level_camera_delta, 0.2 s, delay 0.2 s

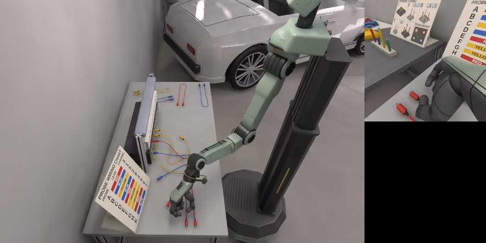R -3 1114 530, 20 85 -49, -93 0 -38, 13, tips 22 34 129, 24 79 130, 8 52 90, -13 48 80. Base. Camera 1977, -1 68 73, 100 1 0

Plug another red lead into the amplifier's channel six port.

R509532478500499501499t500499500i500499501m500500500r500500500 B500500500
